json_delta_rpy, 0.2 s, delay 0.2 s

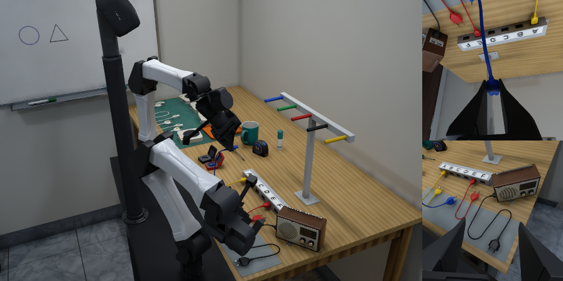R 246 -296 1005, 62 51 -60, 45 -85 -27, 75. L 305 31 1031, 62 -8 -78, 10 99 -2, 18. Camera -144 -1137 1729, 28 84 -47, 94 -33 -3

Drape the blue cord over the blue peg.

{"left": {"position": {"x": 11.2, "y": 18.3, "z": 49.3}, "rotation": {"roll": -0.9, "pitch": -7.1, "yaw": 0.9}, "grip": 0.11}}
